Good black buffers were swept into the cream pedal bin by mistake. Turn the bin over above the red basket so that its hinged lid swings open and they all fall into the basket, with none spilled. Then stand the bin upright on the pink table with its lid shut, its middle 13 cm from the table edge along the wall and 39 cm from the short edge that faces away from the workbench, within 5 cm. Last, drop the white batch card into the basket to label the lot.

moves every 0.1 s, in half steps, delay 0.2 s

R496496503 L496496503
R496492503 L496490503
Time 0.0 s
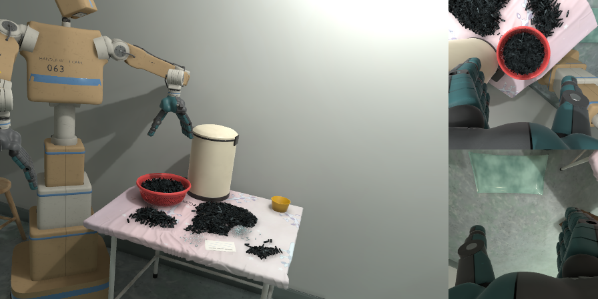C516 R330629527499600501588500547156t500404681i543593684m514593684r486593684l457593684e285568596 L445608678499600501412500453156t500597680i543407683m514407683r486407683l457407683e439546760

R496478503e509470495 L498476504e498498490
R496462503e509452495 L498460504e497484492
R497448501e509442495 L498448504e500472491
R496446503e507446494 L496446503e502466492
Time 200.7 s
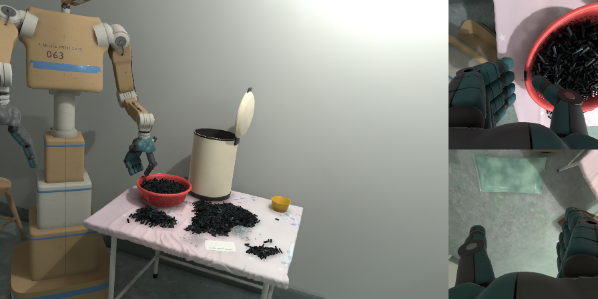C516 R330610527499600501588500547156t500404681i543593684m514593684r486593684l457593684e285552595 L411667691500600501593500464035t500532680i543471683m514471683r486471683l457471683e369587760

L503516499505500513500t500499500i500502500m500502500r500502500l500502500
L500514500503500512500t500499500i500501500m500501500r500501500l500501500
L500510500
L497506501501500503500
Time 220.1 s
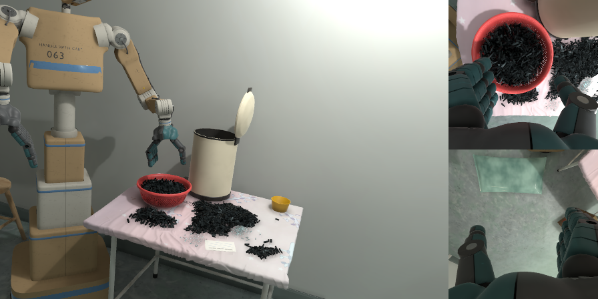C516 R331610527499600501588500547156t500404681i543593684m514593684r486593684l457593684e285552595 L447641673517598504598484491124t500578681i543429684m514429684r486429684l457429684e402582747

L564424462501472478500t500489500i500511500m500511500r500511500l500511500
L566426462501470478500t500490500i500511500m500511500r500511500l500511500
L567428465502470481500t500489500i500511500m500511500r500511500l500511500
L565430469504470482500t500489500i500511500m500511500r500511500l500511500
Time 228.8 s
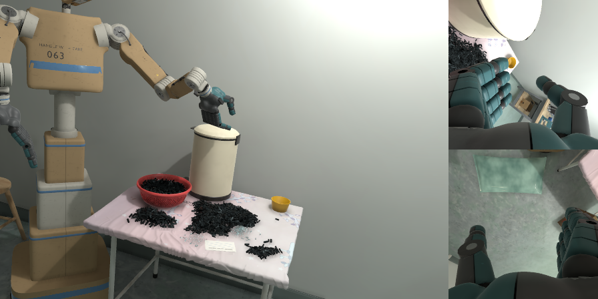C516 R330610527499600501588500547156t500404681i543593684m514593684r486593684l457593684e285553595 L511579665558565549548424544054t500541680i543461683m514461683r486461683l457461683e432558702

hold
hold
hold
hold
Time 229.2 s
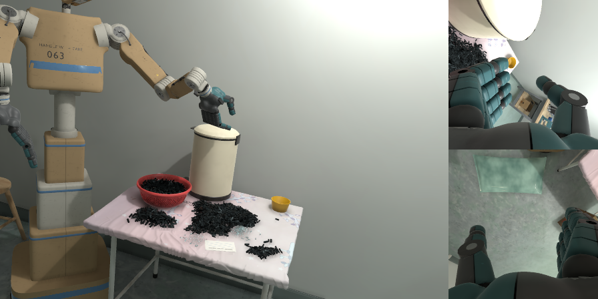C516 R330610527499600501588500547156t500404681i543593684m514593684r486593684l457593684e285553595 L511579665558565549548424544054t500541680i543461683m514461683r486461683l457461683e432558702

hold
hold
hold
hold
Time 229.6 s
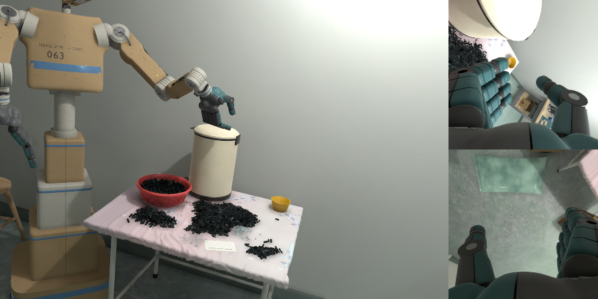C516 R330610527499600501588500547156t500404681i543593684m514593684r486593684l457593684e285553595 L511579665558565549548424544054t500541680i543461683m514461683r486461683l457461683e432558702

hold
hold
hold
hold
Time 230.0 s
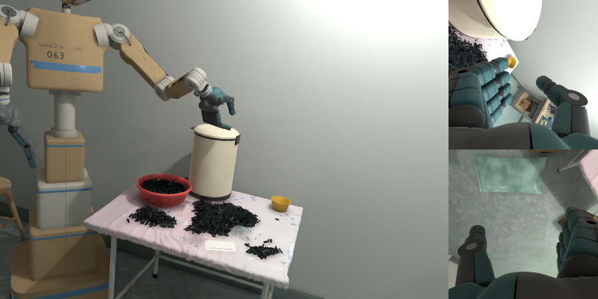C516 R330610527499600501588500547156t500404681i543593684m514593684r486593684l457593684e285553595 L511579665558565549548424544054t500541680i543461683m514461683r486461683l457461683e432558702

hold
hold
hold
hold
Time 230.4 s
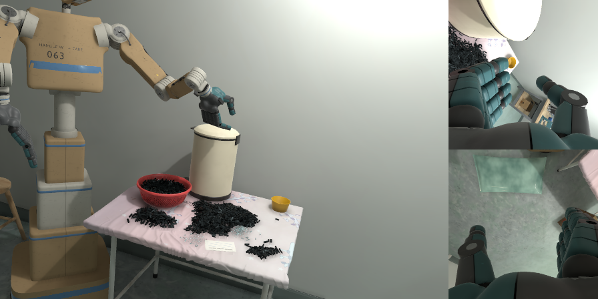C516 R330610527499600501588500547156t500404681i543593684m514593684r486593684l457593684e285553595 L511579665558565549548424544054t500541680i543461683m514461683r486461683l457461683e432558702

hold
hold
hold
hold
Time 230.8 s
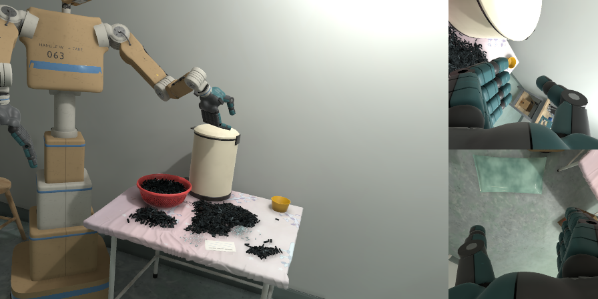C516 R330610527499600501588500547156t500404681i543593684m514593684r486593684l457593684e285553595 L511579665558565549548424544054t500541680i543461683m514461683r486461683l457461683e432558702

hold
hold
hold
hold
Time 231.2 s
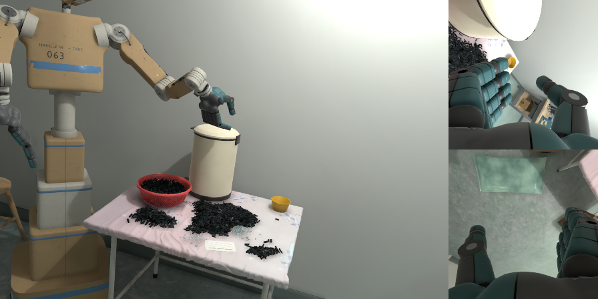C516 R330610527499600501588500547156t500404681i543593684m514593684r486593684l457593684e285553595 L511579665558565549548424544054t500541680i543461683m514461683r486461683l457461683e432558702

hold
hold
hold
hold
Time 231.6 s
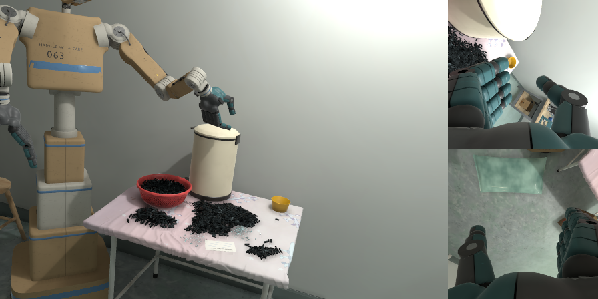C516 R330610527499600501588500547156t500404681i543593684m514593684r486593684l457593684e285553595 L511579665558565549548424544054t500541680i543461683m514461683r486461683l457461683e432558702

hold
hold
hold
hold
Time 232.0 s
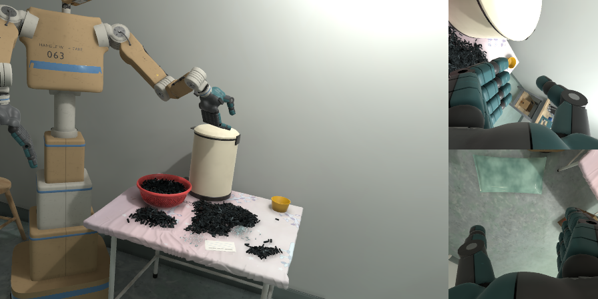C516 R330610527499600501588500547156t500404681i543593684m514593684r486593684l457593684e285553595 L511579665558565549548424544054t500541680i543461683m514461683r486461683l457461683e432558702

hold
hold
hold
hold
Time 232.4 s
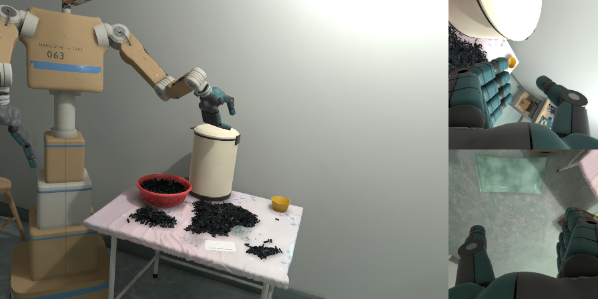C516 R330610527499600501588500547156t500404681i543593684m514593684r486593684l457593684e285553595 L511579665558565549548424544054t500541680i543461683m514461683r486461683l457461683e432558702

hold
hold
hold
hold
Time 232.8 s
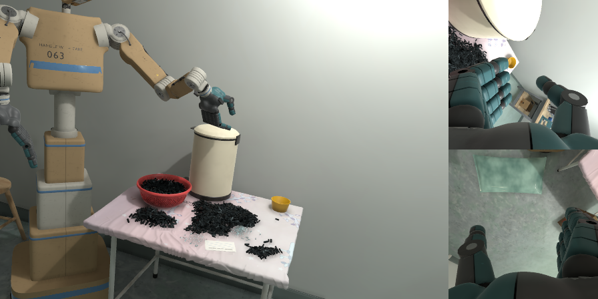C516 R330610527499600501588500547156t500404681i543593684m514593684r486593684l457593684e285553595 L511579665558565549548424544054t500541680i543461683m514461683r486461683l457461683e432558702

hold
hold
hold
hold
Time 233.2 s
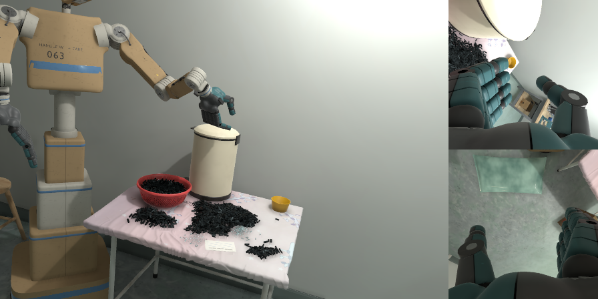C516 R330610527499600501588500547156t500404681i543593684m514593684r486593684l457593684e285553595 L511579665558565549548424544054t500541680i543461683m514461683r486461683l457461683e432558702

hold
hold
hold
hold
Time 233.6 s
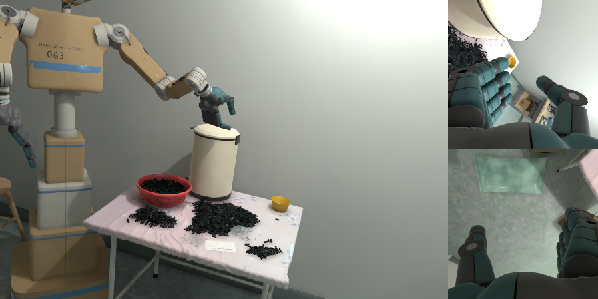C516 R330610527499600501588500547156t500404681i543593684m514593684r486593684l457593684e285553595 L511579665558565549548424544054t500541680i543461683m514461683r486461683l457461683e432558702

hold
hold
hold
hold
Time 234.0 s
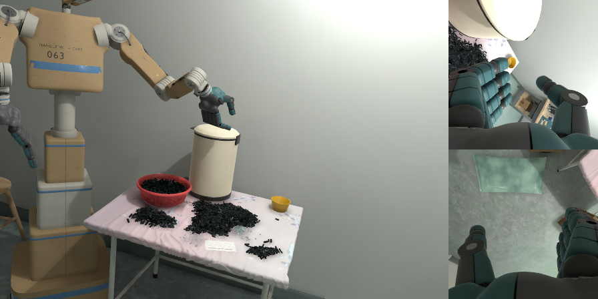C516 R330610527499600501588500547156t500404681i543593684m514593684r486593684l457593684e285553595 L511579665558565549548424544054t500541680i543461683m514461683r486461683l457461683e432558702

hold
hold
hold
hold
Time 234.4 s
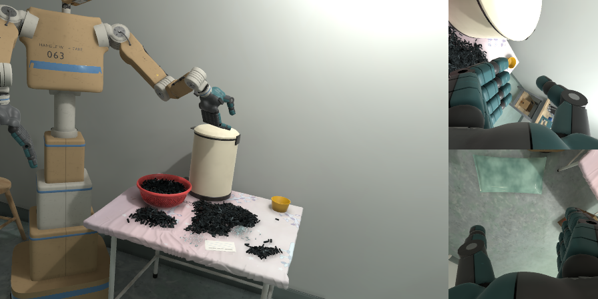C516 R330610527499600501588500547156t500404681i543593684m514593684r486593684l457593684e285553595 L511579665558565549548424544054t500541680i543461683m514461683r486461683l457461683e432558702

hold
hold
hold
hold
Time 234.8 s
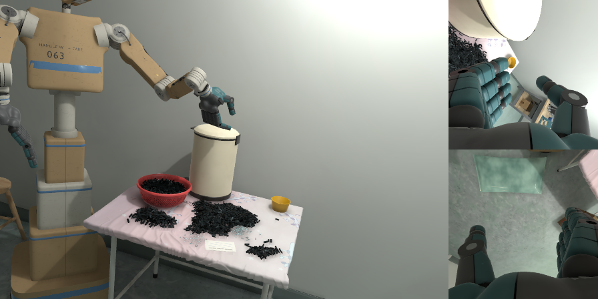C516 R330610527499600501588500547156t500404681i543593684m514593684r486593684l457593684e285553595 L511579665558565549548424544054t500541680i543461683m514461683r486461683l457461683e432558702

hold
hold
hold
hold
hold
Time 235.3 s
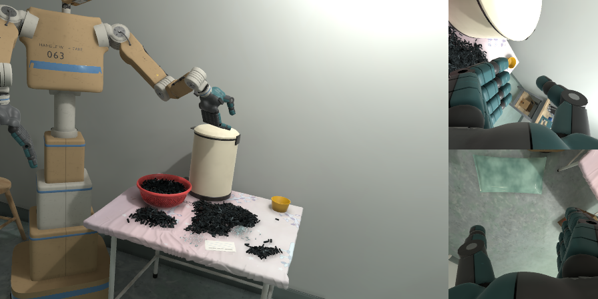C516 R330610527499600501588500547156t500404681i543593684m514593684r486593684l457593684e285553595 L511579665558565549548424544054t500541680i543461683m514461683r486461683l457461683e432558702

hold
hold
hold
hold
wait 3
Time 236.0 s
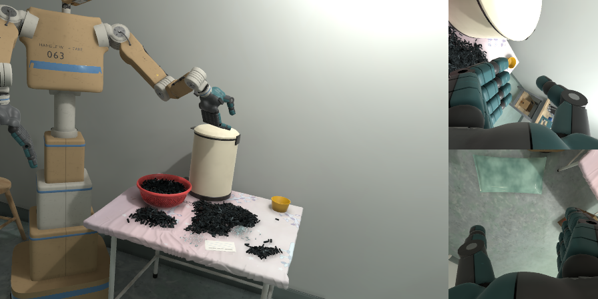C516 R330610527499600501588500547156t500404681i543593684m514593684r486593684l457593684e285553595 L511579665558565549548424544054t500541680i543461683m514461683r486461683l457461683e432558702

hold
hold
hold
hold
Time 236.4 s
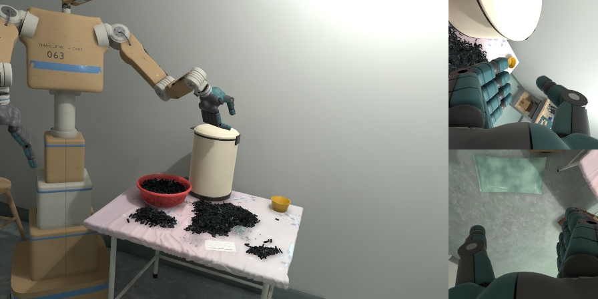C516 R330610527499600501588500547156t500404681i543593684m514593684r486593684l457593684e285553595 L511579665558565549548424544054t500541680i543461683m514461683r486461683l457461683e432558702

hold
hold
L500494485487494494500t500506500i500495500m500495500r500495500l500495500
L506492468472488489500t500512500i500489500m500489500r500489500l500489500
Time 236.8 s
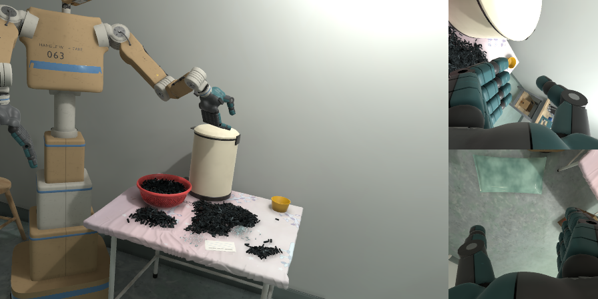C516 R330610527499600501588500547156t500404681i543593684m514593684r486593684l457593684e285553595 L511579665558565549548424544054t500541680i543461683m514461683r486461683l457461683e432558702

L507490461466486488500t500517500i500484500m500484500r500484500l500484500
L506488463468486489500t500520500i500482500m500482500r500482500l500482500
L506490463467486491500t500521500i500481500m500481500r500481500l500481500
L506490463467486491500t500521500i500481500m500481500r500481500l500481500
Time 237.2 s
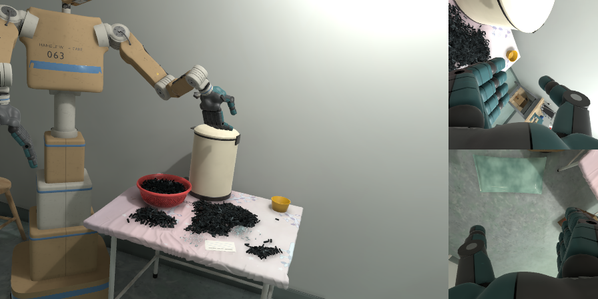C516 R330610527499600501588500547156t500404681i543593684m514593684r486593684l457593684e285553595 L513579659559569542540430559071t500549681i543452683m514452683r486452683l457452683e433556700

L506488463467486491500t500521500i500483500m500483500r500483500l500483500
L506488463467486491500t500518500i500485500m500485500r500485500l500485500
L506488463466486493500t500513499i500490500m500490500r500490500l500490500
L505490465468486494500i500494500m500494500r500494500l500494500
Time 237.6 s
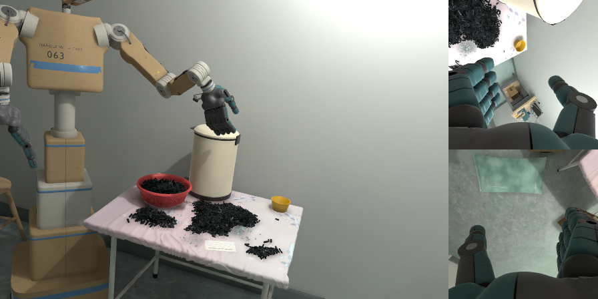C516 R330610527499600501588500547156t500404681i543593684m514593684r486593684l457593684e284553595 L515578650560574531527445579115t500571681i543430684m514430684r486430684l457430684e434553698

L505490465468484494500
L506488463466484493500
L504488462466486493500
L505488465467486496500
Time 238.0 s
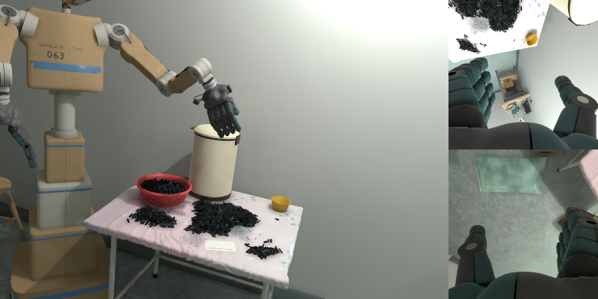C516 R330610527499600501588500547156t500404681i543593684m514593684r486593684l457593684e284553595 L517577641561577520514466593136t500582680i543420684m514420684r486420684l457420684e435551696

L505488465467486496500
L505488465467484496500
L504488464467486496500
L505486465467486496500
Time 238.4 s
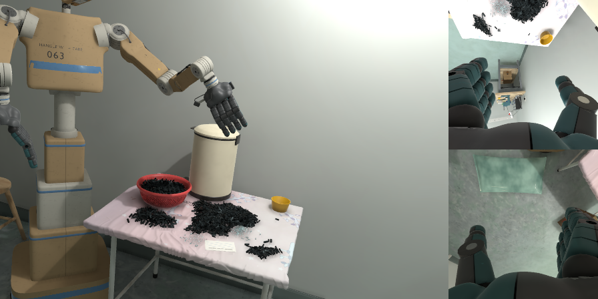C516 R330610527499600501588500547156t500404681i543593684m514593684r486593684l457593684e284553595 L519575632563578507501490600137t500583680i543420684m514420684r486420684l457420684e436549695

L504488467466486497500
L504488467466486497500
L504488467466486497500
L505488465465486499500
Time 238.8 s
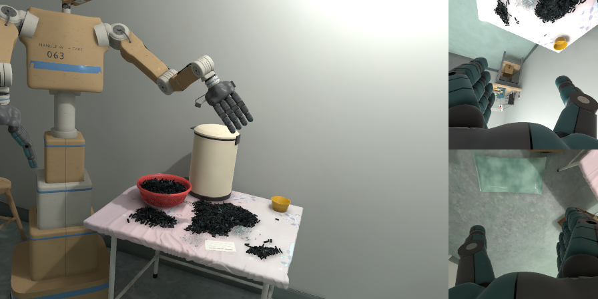C516 R330610527499600501588500547156t500404681i543593684m514593684r486593684l457593684e284553595 L521573624564576495489516598137t500583680i543420684m514420684r486420684l457420684e436548694

L505486465465486499500
L504486467465486499500
L502486468467486500500
L504486469467486500500
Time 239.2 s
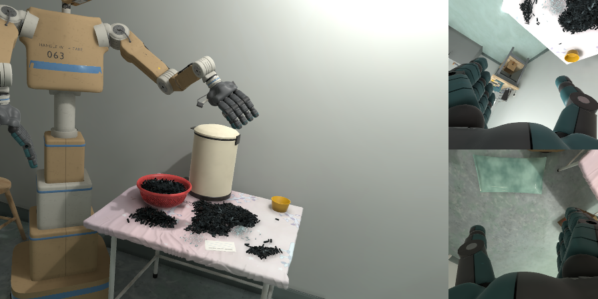C516 R330610527499600501588500547156t500404681i543593684m514593684r486593684l457593684e284553595 L524572615566573483477541589138t500583680i543420684m514420684r486420684l457420684e436548693

L504486469465486499500
L504486469464488501500
L504486469464488501500
L503484470466488502500
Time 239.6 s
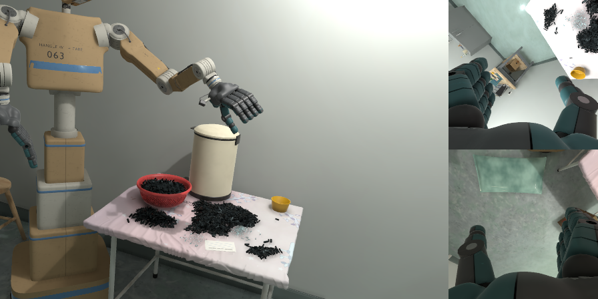C516 R330610527499600501588500547156t500404681i543593684m514593684r486593684l457593684e284553595 L525570607569568473468562572138t500583680i543420684m514420684r486420684l457420684e435548692

L501486470465488504500
L501484470465490504500
L500484471465490504500
L500484476468490503500
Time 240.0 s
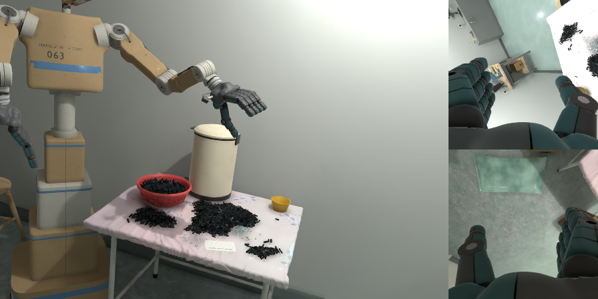C516 R330610527499600501588500547156t500404681i543593684m514593684r486593684l457593684e284553596 L527568601570562464461575553138t500583680i543420684m514420684r486420684l457420684e435549691

L500490487479494501500
hold
hold
hold
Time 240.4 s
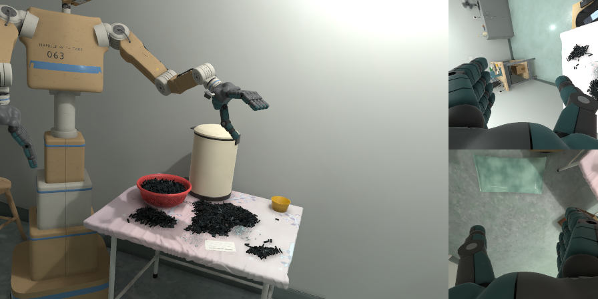C516 R330610527499600501588500547156t500404681i543593684m514593684r486593684l457593684e284553596 L528565594572554455455584528138t500583680i543420684m514420684r486420684l457420684e434549691

hold
hold
L494492504
hold
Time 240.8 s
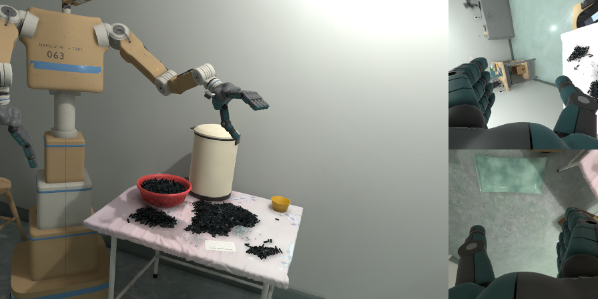C516 R330610527499600501588500547156t500404681i543593684m514593684r486593684l457593684e284553596 L528565594572553455455585528138t500583680i543420684m514420684r486420684l457420684e434549691

hold
hold
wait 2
R496500503 L495498502
R496508503e511494492 L495506502e497504483
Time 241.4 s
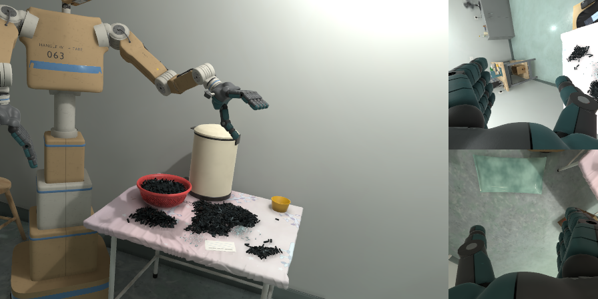C516 R330610527499600501588500547156t500404681i543593684m514593684r486593684l457593684e284553596 L528565594572553455455585528138t500583680i543420684m514420684r486420684l457420684e434550691

R496514503e511504492 L496514503e497514483
R496520505e511510492 L496520503e497520483
R496524503e510512493 L496522503e497522483
R496532503e510518493 L495528502e497528483
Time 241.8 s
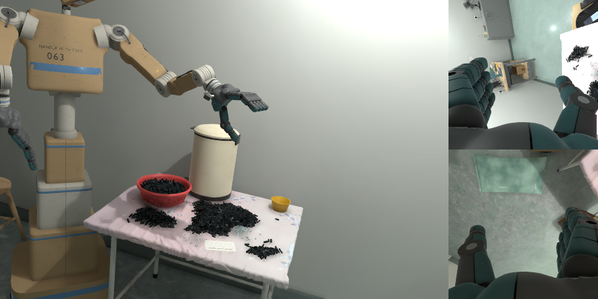C516 R330612527499600501588500547156t500404681i543593684m514593684r486593684l457593684e285556595 L528568594572553455455585528138t500583680i543420684m514420684r486420684l457420684e434552691

R496540503e510524493 L496536503e497534483
R496544503e510528493 L496542503e497538483
R496548503e510528493 L496546503e494540484
R496546503e511528494 L495546502e494540484
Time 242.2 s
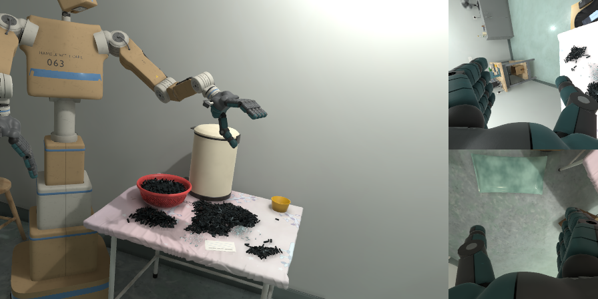C516 R330619527499600501588500547156t500404681i543593684m514593684r486593684l457593684e285563595 L528574594572553455455585528138t500583680i543420684m514420684r486420684l457420684e434560691

R496542505e510528493 L496542503e496538485
R496538505e510528493 L496536503e497536483
R496540503e510528493 L496538503e497536483
R496540503e511528492 L495538502e497536483
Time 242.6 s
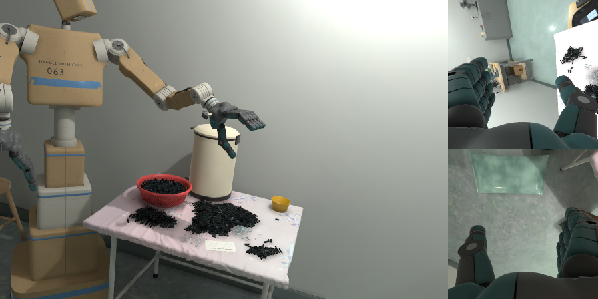C516 R330631527499600501588500547156t500404681i543593684m514593684r486593684l457593684e285573596 L528586594572553455455585528138t500583680i543420684m514420684r486420684l457420684e434570691

R496540503e510528493 L496538503e496538485
R496538503e510528493 L496536503e498536486
R496536503e510528493 L496536503e499536484
R496538503e510528493 L496536503e499536484
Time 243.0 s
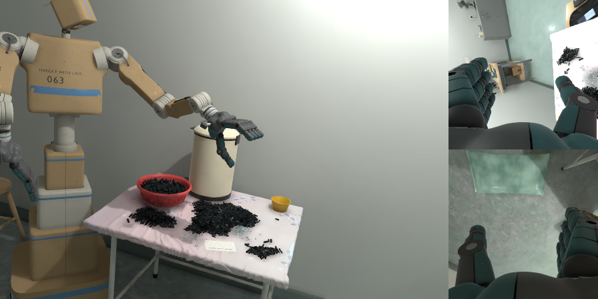C516 R330641527499600501588500547156t500404681i543593684m514593684r486593684l457593684e285583596 L528596594572553455455585528138t500583680i543420684m514420684r486420684l457420684e434579691

R496542503e510528493 L496540503e496538485
R496540503e510528493 L496538503e498536486
R496536503e510528493 L496534503e499536484
R496534503e509528491 L496532503e499536484
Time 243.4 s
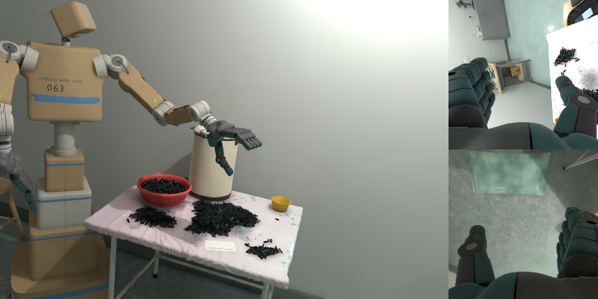C516 R330650527499600501588500547156t500404681i543593684m514593684r486593684l457593684e285592595 L528605594572553455455585528138t500583680i543420684m514420684r486420684l457420684e434589691

R496538503e508530493 L497538501e499538484
R496538503e510530493 L497538501e499538484
R496538503e508530493 L495536502e498538486
R496540503e510530493 L495536502e498538486
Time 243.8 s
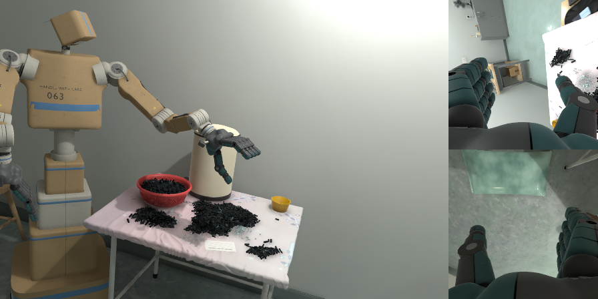C516 R330659527499600501588500547156t500404681i543593684m514593684r486593684l457593684e284602595 L528614594572553455455585528138t500583680i543420684m514420684r486420684l457420684e434598691

R496540503e508530493 L496536503e498538486
R496536503e509530491 L497536501e500536485
R497534501e509530491 L497534501e500536485
R496538503e509532491 L496536503e500538487
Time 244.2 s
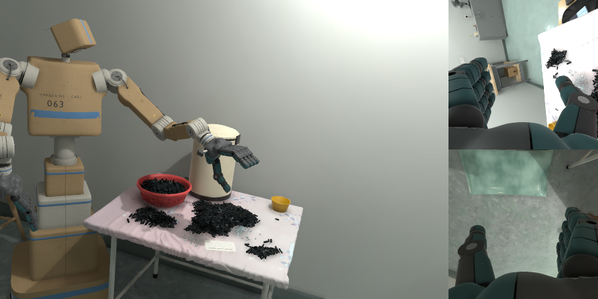C516 R330669527499600501588500547156t500404681i543593684m514593684r486593684l457593684e284612595 L528624594572553455455585528138t500583680i543420684m514420684r486420684l457420684e435607692

R496538503e508532493 L496534503e500538487
R496538503e508532493 L496538503e500538487
R496536503e509530491 L497534501e500538487
R496536503e509532491 L497534501e500538487
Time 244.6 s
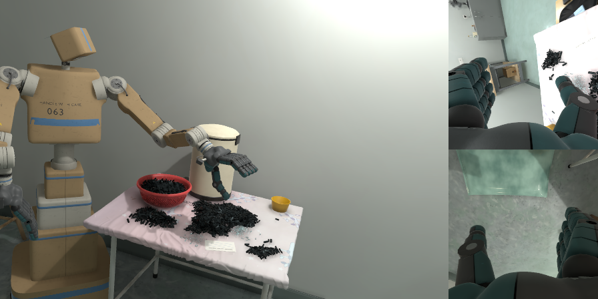C516 R330678527499600501588500547156t500404681i543593684m514593684r486593684l457593684e284622595 L528633594572553455455585528138t500583680i543420684m514420684r486420684l457420684e435617692

R497536501e509532491 L497534501e500538487
R497536501e508532493 L496536503e500538487
R496536503e508532493 L496534503e500538487
R496536503e508532493 L496532503e501536487
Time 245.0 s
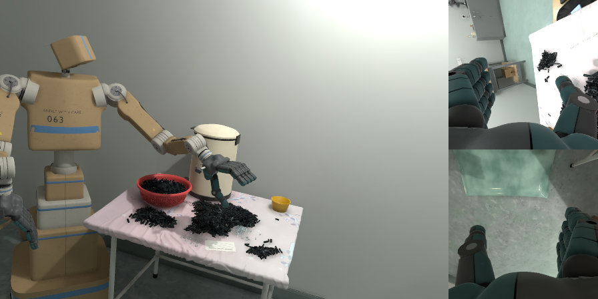C516 R330685527499600501588500547156t500404681i543593684m514593684r486593684l457593684e284631594 L528641594572553455455585528138t500583680i543420684m514420684r486420684l457420684e436626692

R496536503e508532493 L497534501e501536487
R499532502e509532491 L497532501e501536487
R499534502e509534491 L497532501e501538487
R496536503e507536490 L496534503e501540487
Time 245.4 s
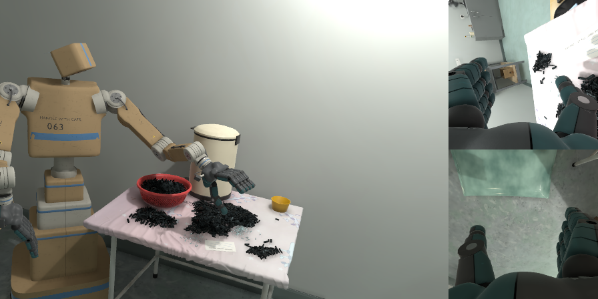C516 R330695527499600501588500547156t500404681i543593684m514593684r486593684l457593684e284641594 L528650594572553455455585528138t500583680i543420684m514420684r486420684l457420684e437635692

R496536503e506536492 L496534503e501540487
R497534501e507536490 L499530502e503538488
R499530502e507536490 L499526502e505538489
R499522502e507534490 L497520501e505536489
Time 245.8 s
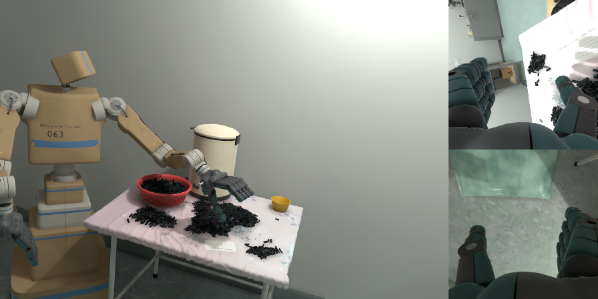C516 R330703527499600501588500547156t500404681i543593684m514593684r486593684l457593684e283651594 L527659594572553455455585528138t500583680i543420684m514420684r486420684l457420684e438644693

R497514501e507522490 L497512501e503526488
R497510501e508508493 L497506501e500514487
L496500503
L496498503
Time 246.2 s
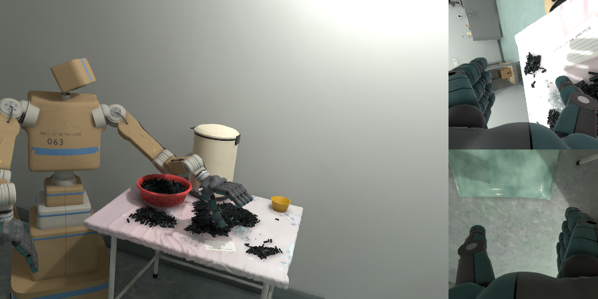C516 R330709527499600501588500547156t500404681i543593684m514593684r486593684l457593684e283660592 L528665594572553455455585529138t500583680i543420684m514420684r486420684l457420684e439651693

hold
hold
hold
hold
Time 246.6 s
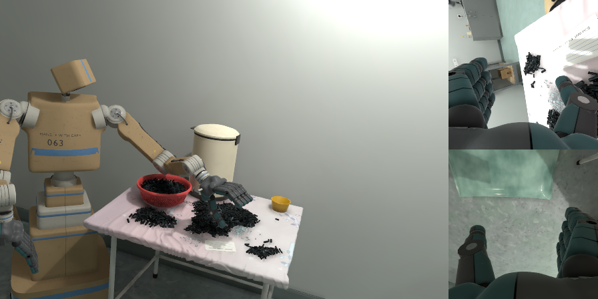C516 R330710527499600501588500547156t500404681i543593684m514593684r486593684l457593684e283661592 L527665594572553455455585528138t500583680i543420684m514420684r486420684l457420684e439652693

hold
hold
hold
hold
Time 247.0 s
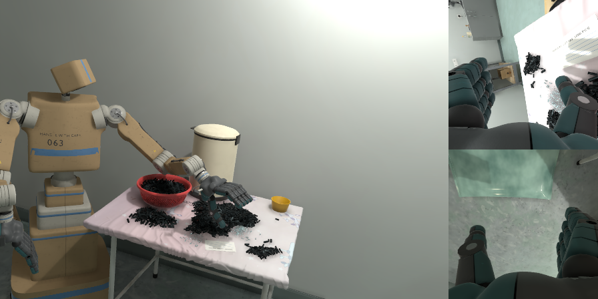C516 R330710527499600501588500547156t500404681i543593684m514593684r486593684l457593684e283661592 L528665594572553455455585528138t500583680i543420684m514420684r486420684l457420684e439652693

hold
hold
hold
hold
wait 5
